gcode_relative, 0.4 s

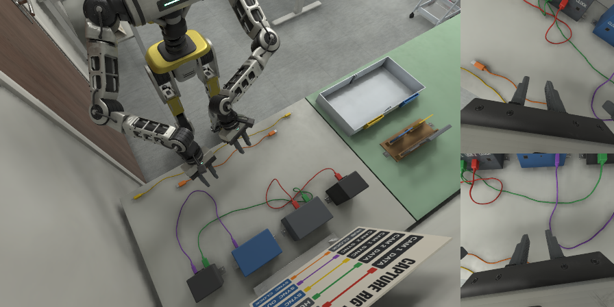R 586 -175 112, 48 12 -87, 24 -97 0, 33. L 542 1 116, 48 17 -86, 33 -94 0, 33. Base. Camera 853 -230 926, -36 19 -91, 52 85 -3

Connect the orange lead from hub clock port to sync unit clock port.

T1 G91 G1 X-11.3 Y-15.3 Z-4.3 A0.0 B0.0 C-15.9 S32.9
T2 G91 G1 X-5.5 Y25.7 Z-3.7 A-0.1 B-0.1 C10.8 S32.8
M100 (base) -0.3 0.0 0.0
